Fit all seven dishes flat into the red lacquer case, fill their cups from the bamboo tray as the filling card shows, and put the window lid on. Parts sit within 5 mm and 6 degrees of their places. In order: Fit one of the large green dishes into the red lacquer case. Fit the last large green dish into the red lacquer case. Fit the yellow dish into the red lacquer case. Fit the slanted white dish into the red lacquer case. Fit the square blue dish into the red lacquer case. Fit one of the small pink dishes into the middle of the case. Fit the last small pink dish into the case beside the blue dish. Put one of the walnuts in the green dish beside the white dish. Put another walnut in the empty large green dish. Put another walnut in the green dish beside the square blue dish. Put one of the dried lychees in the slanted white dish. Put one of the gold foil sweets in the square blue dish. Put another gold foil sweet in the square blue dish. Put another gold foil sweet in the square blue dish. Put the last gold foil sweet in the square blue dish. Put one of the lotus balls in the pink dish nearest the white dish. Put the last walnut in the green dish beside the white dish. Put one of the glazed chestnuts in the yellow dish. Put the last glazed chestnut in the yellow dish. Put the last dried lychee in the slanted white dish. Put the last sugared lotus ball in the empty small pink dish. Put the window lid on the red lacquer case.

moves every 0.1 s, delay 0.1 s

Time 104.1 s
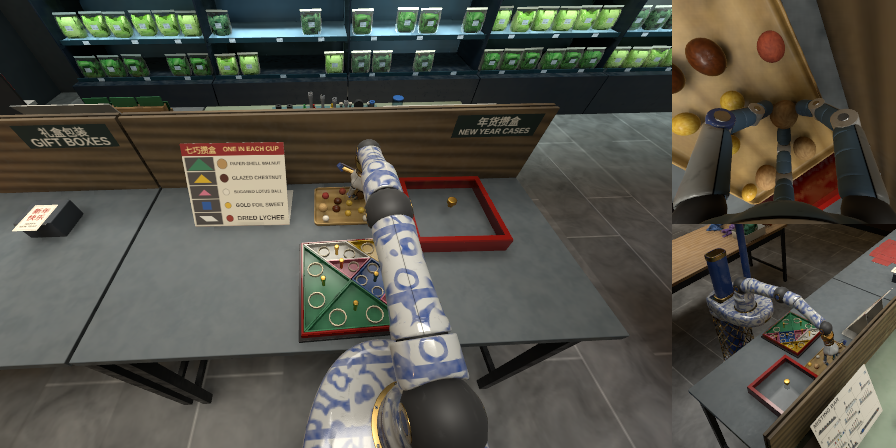C549 R520681443499595531584485552030t500477647i520512647m480511647e523602345

Rt500509496i488493494m513493494
Rt500509496m512493494
hold
hold
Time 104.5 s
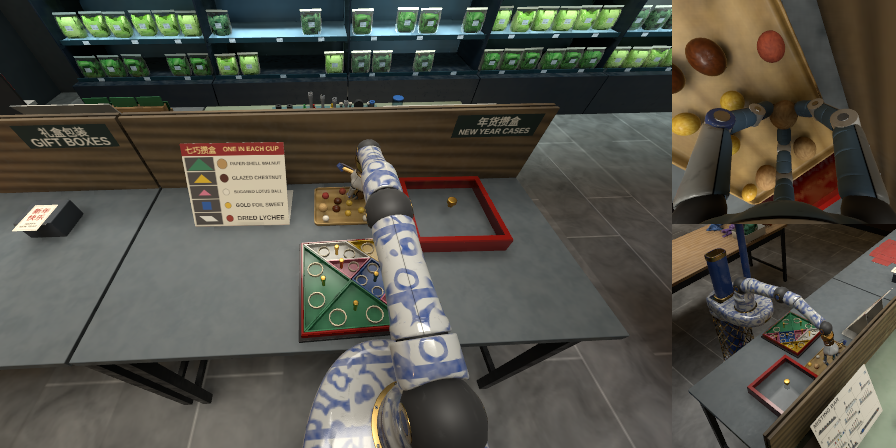C549 R520681443499595531584485552027t500478646i519511646m482511646e523602345

R500491500
R500481500
R500468499
R499460495
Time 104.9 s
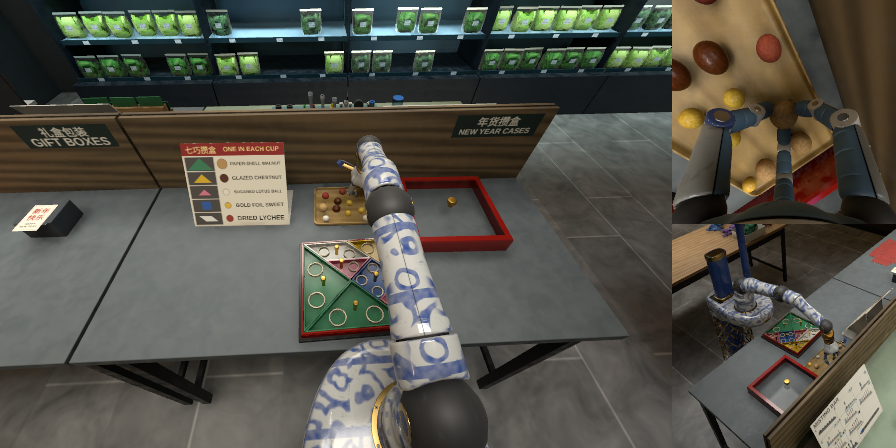C549 R520674443499595531584485552027t500478646i519511646m482511646e523598344

R493463479
R487472461500499500500
R482482446
R480491440499498500500
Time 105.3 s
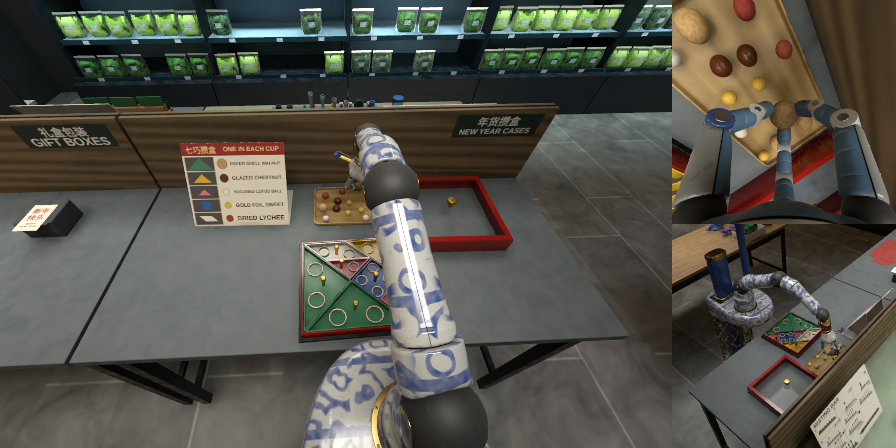C549 R515662430498595532584484552027t500478646i519511646m482511646e518573334

R479496439498498500500
R479496439
R479496438498499500500
R479496438498498500500
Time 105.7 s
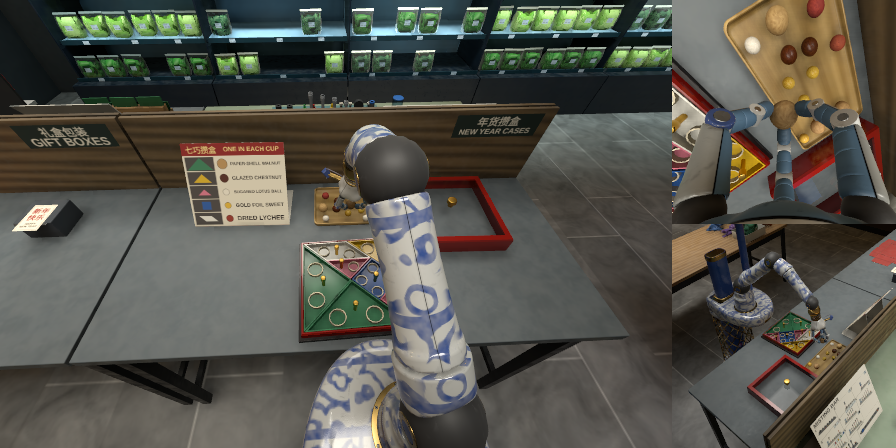C549 R507660404497595531583485554027t500478646i519511646m482511646e513555318

R478497438
R479497438498498499500
R479498439498497499500
R479500439498495500500
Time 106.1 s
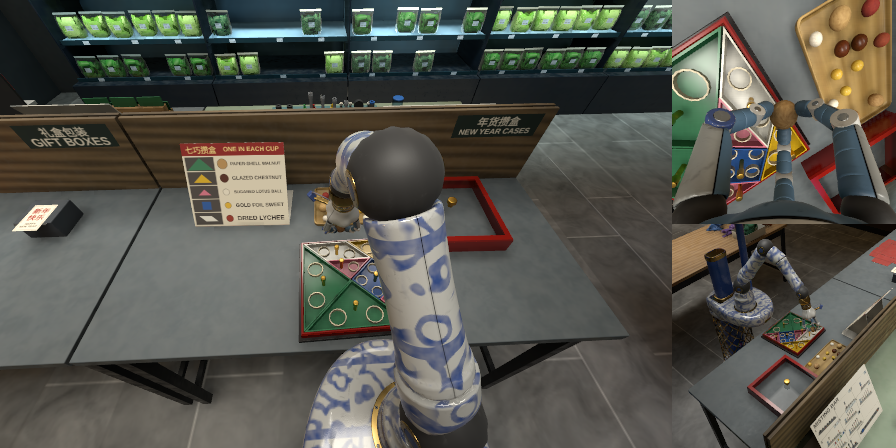C549 R498659379497595530581485557027t500478646i519511646m482511646e511544301

R479503438498494500500
R479505438497493500500
R478507439497492499500
R479510441497491499500
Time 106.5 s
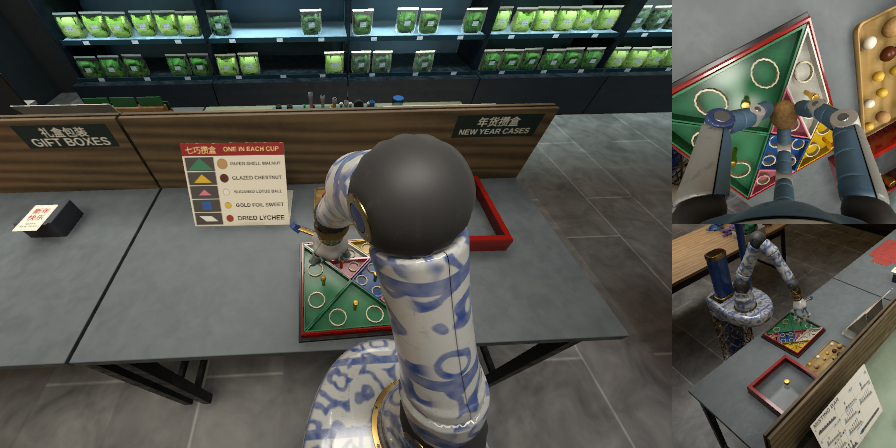C549 R489661353494596528575486565027t500478646i519511646m482511646e511538287

R482518448498492499500i488494495m510493495
R486525461498494500500
R491526477498496500500
R496521490
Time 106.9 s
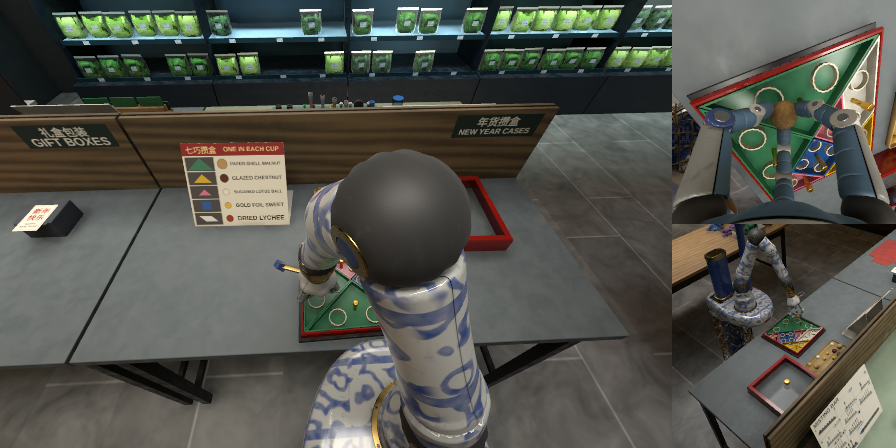C549 R483670336493596525568486572027t500478646i519511646m481510646e506538285

R500512498
hold
hold
hold
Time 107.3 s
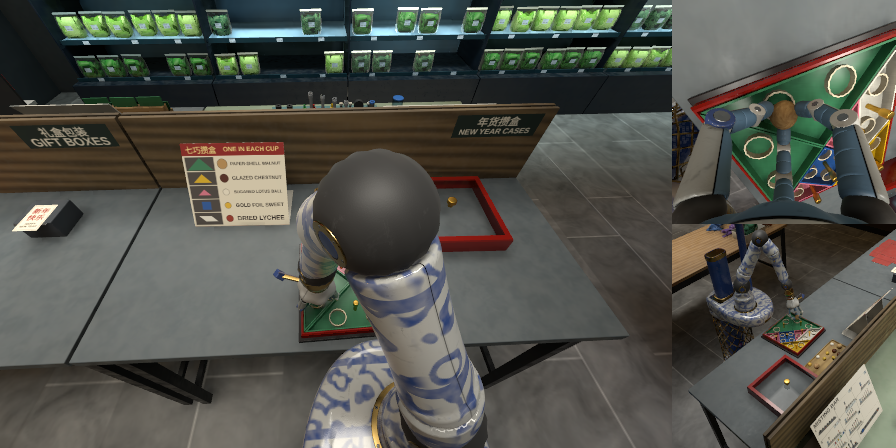C549 R483673336492597525568487572027t500478646i519511646m481510646e504540287

hold
R500501500
R500503500
R501505501
R501505501
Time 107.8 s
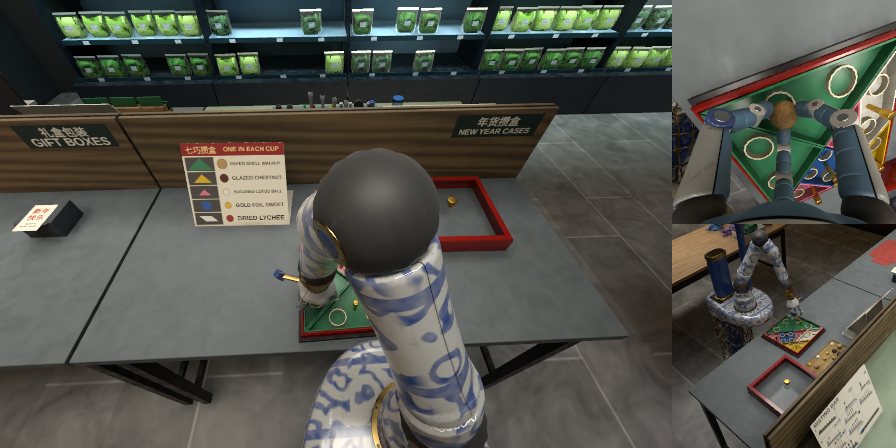C549 R483674336492597525568487572027t500478646i519511646m481510646e503540288

R501505500
R500505500
R500506500
R500506500
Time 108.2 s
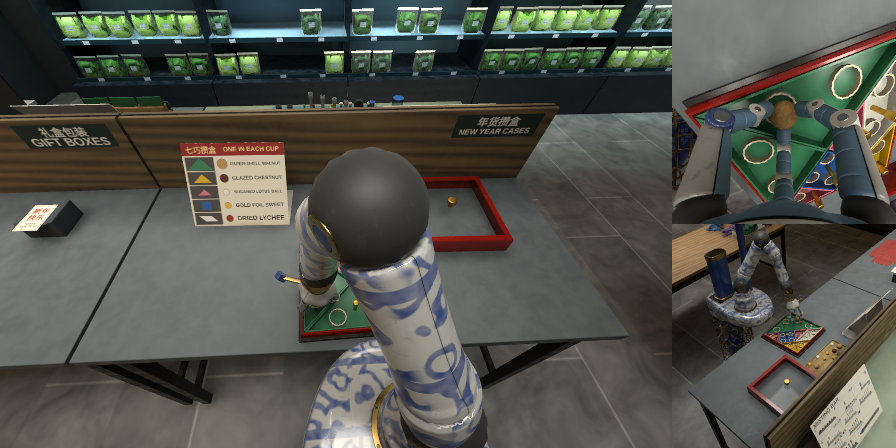C549 R483676336492597525568487572027t500478646i519511646m481510646e502542290

R500504500
hold
R500500500i489493494m512493494
hold
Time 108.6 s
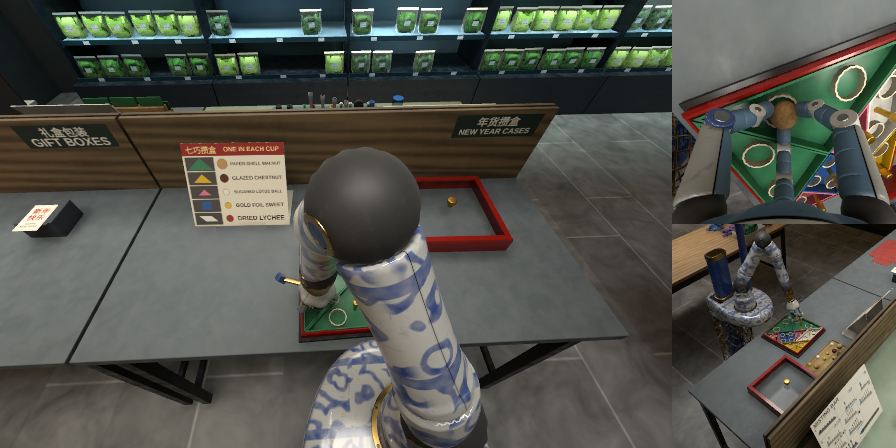C549 R483677336492597525568487572027t500479646i519512646m481511646e502542291

hold
hold
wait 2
Rt500504498i494496497m507496497
Rt500501500i499500500m501500500
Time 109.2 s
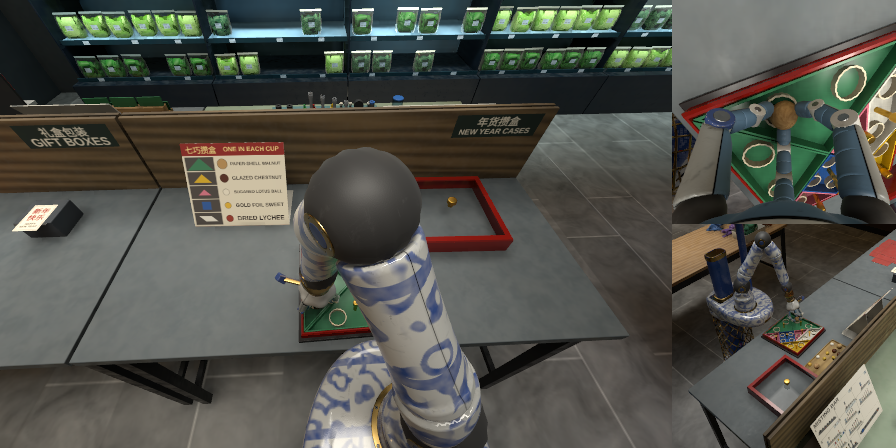C549 R483677336492597525568487572027t500479646i519512646m481511646e502542291

Rt500499500i501500500m499500500
Rt500498500i501501500m498501500
Rt500498500i501501500m498501500
Rt500498500
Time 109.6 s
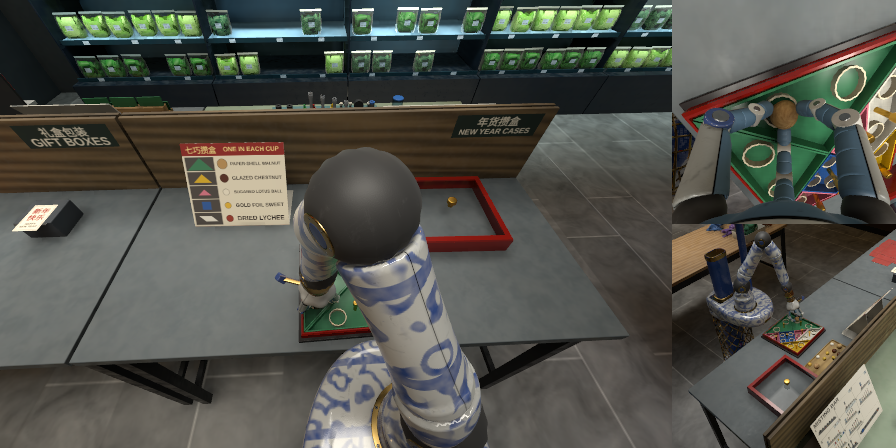C549 R483677336492597525568487572031t500476646i521513646m480512646e502542291

Rm497501500
hold
R501496500
R501489500t500501500m497501501
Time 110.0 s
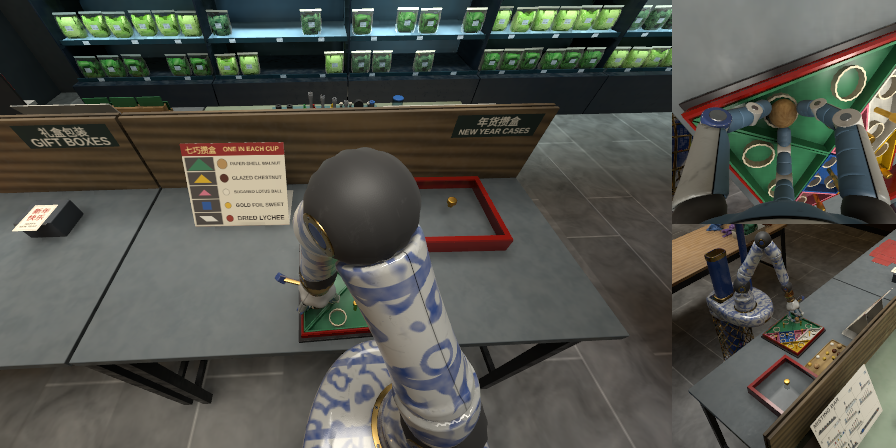C549 R483677336492597525568487572033t500475646i521513646m479512646e502542290

R502479503500499500500t500500501i501500500
R504468508499496499500t500499500i502500500
R510469520498491497500t500498500
R518480538497484495500
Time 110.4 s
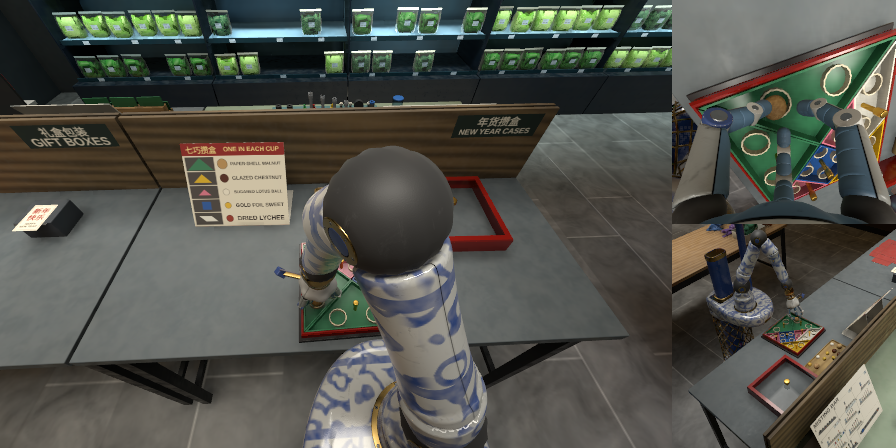C549 R484667338492597524565487575035t500475646i522513646m477513647e510537285

R524493551497479494500
R527499556497476494500
R528500556497475493500
R528501555498475493500
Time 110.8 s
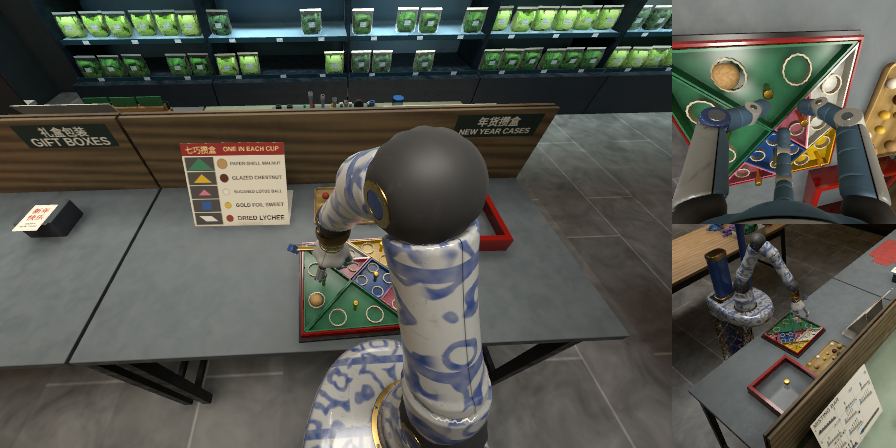C549 R494664358494598517538487592037t500474646i523513646m477513647e516542300

R527501556499475493500
R527501556500476493500
R527501555501476492500
R527501554502475492500
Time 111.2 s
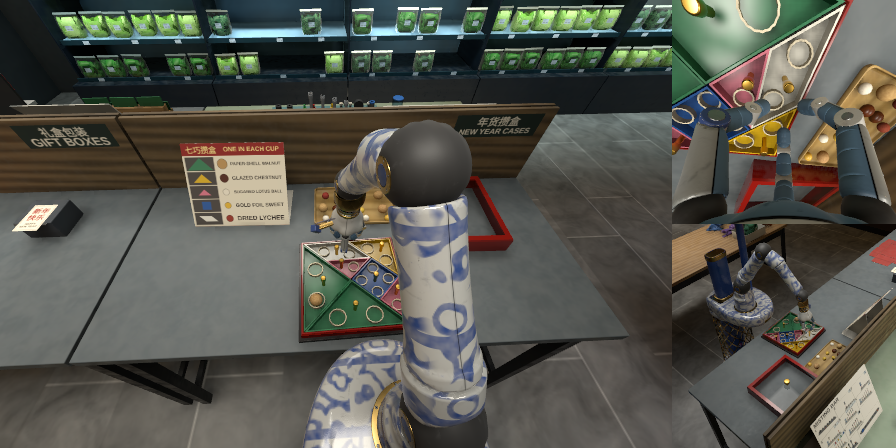C549 R506665381498599513503487599037t500473646i523513646m477513647e521550315

R527501555503475492500
R527501556503475493500
R526501556504475493500
R526501555505475493500
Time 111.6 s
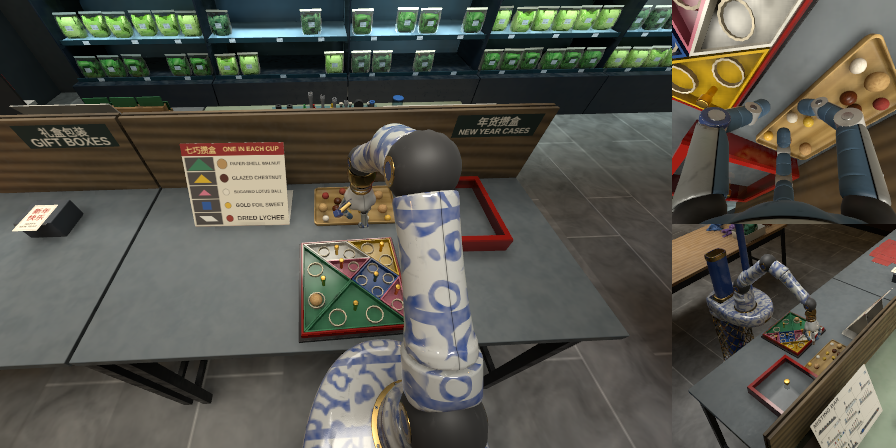C549 R517665404503599516466486593037t500473646i523513646m477513647e527562328

R527501555505475493500
R526501555506476494500
R526501554506476495500
R523501548506478496500
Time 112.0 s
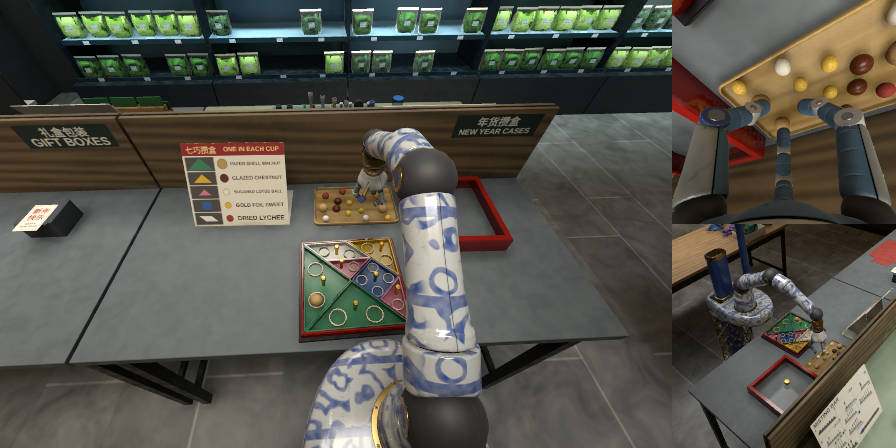C549 R528666427505597523435486575037t500473646i523513646m477513647e534578338

R519501540506482496500
R512501529505487497500
R506500518504492499500
R501499509
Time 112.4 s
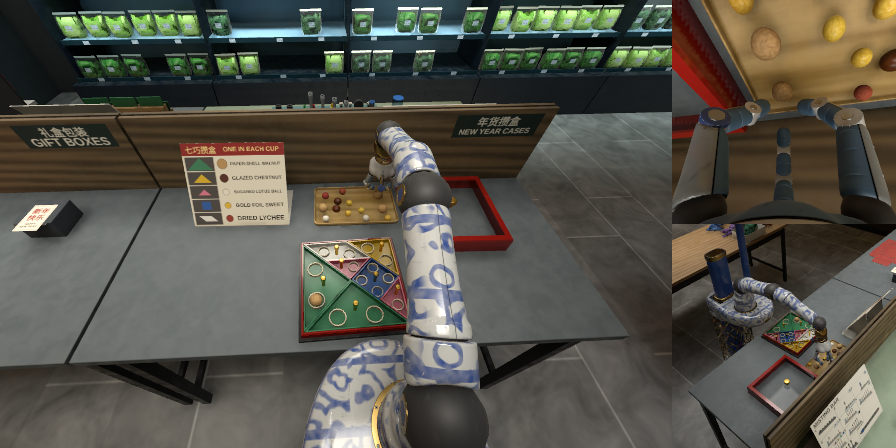C549 R536666442503596529419485556037t500473646i523513646m477513647e537593344

R500499503
hold
hold
hold
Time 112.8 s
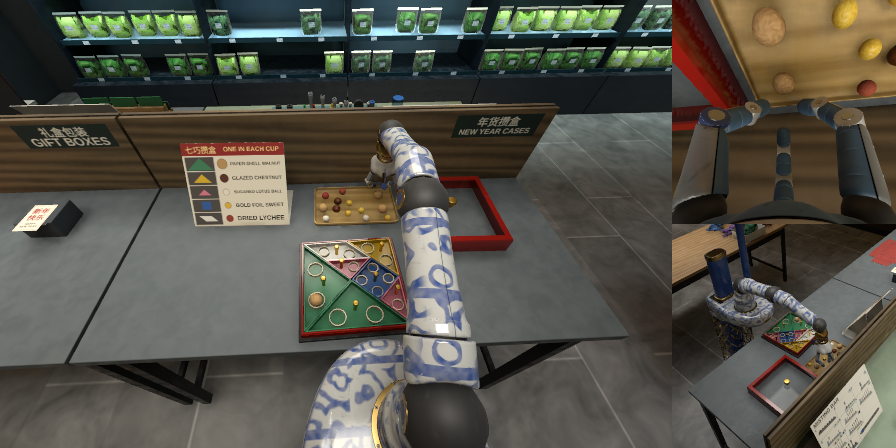C549 R536666443502595531418484555037t500473646i523513646m477513647e537593344

R499509500500500499500t500499500i501501500m500501500
R500518500
R500527500
R500529500
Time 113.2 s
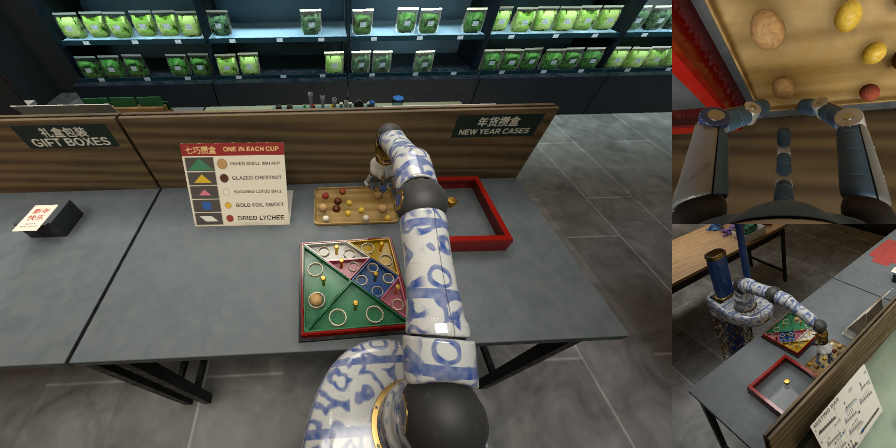C549 R536671443503595531418485555038t500473646i524514647m477514647e537596345

R500527500
R500521500
R500511500
hold
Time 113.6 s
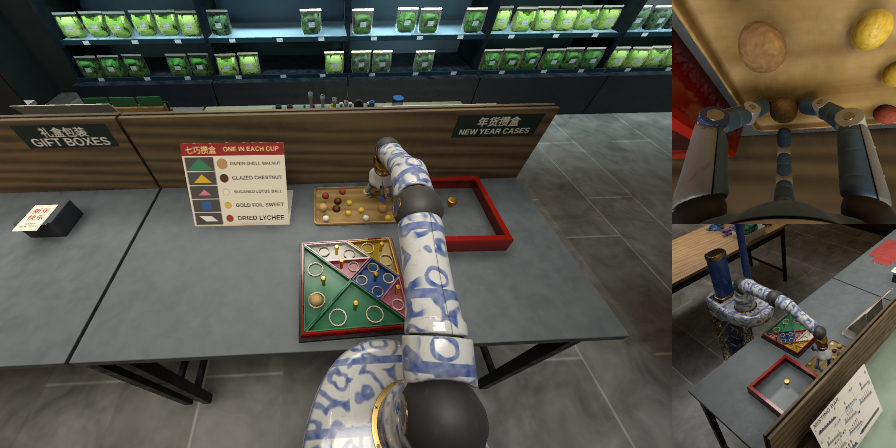C549 R536681443503595531418485555038t500473646i524514647m477514647e537601346

hold
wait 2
Rt500504500i496497500m504497500
hold
Ri496497500m504497500
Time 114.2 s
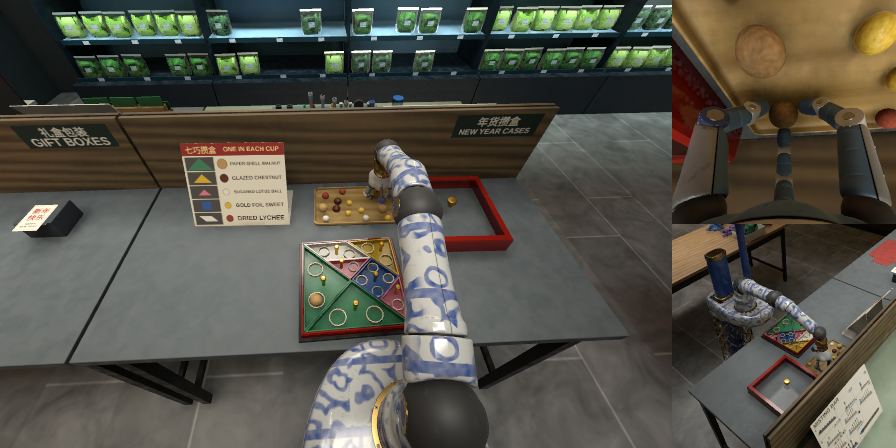C549 R536681444503595531418485555034t500475646i522513647m478513647e537601346

Rt500504501i497498500
Rt500502499i496498498m505498498
Rt500506498i491495496m509495496
Rt500508496i488493494m513493494
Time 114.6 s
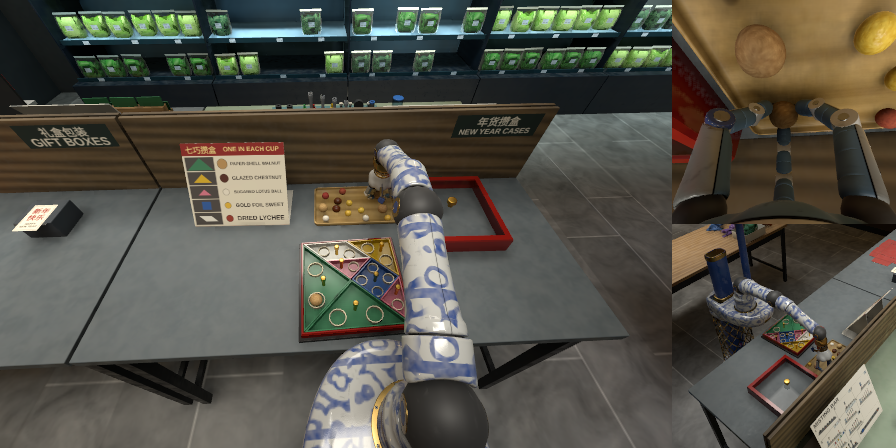C549 R536681444503595531418485555030t500476647i520511647m481511647e537601346

Rm512493494
hold
Rm511494495
Rm510494495
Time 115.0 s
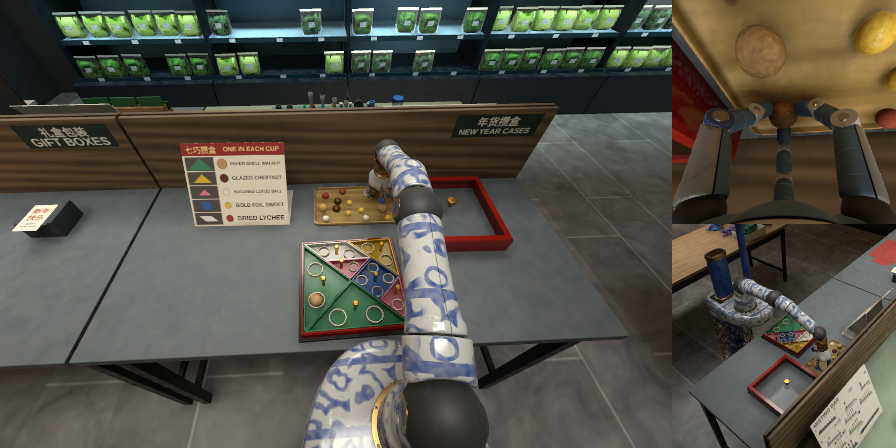C549 R536681444503595531418485555028t500477646i519511646m482511646e537601346

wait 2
R500491499
R500481499
R500467498
R499460495500502500500
